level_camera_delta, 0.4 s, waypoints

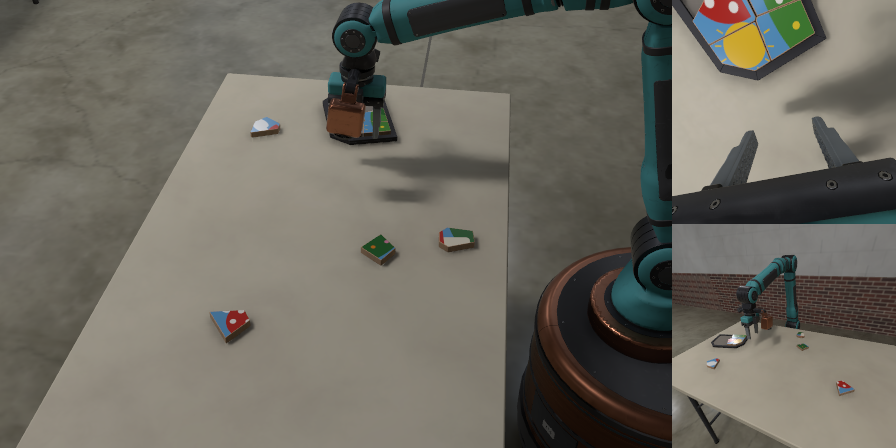R 31 917 1446, 0 100 1, 99 0 -16, 66. Camera 1777, -1 63 78, 100 1 0

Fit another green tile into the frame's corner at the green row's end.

R524500317499538500500
